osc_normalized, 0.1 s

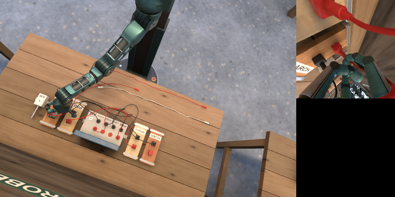R 674 -328 83, 53 -56 -64, 46 -44 77, 16, tips 0 29 107, 9 5 150, -8 5 150. Base. Camera 728 119 1194, -31 5 -95, -34 93 16

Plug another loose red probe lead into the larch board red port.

[-0.001, 0.001, -0.012, 0.000, 0.000, 0.000, 0.99, 0.000, 0.000, 0.000, 0.000, 0.000, 0.000, 0.000, 0.000, 0.000, 0.000, 0.000, 0.000]
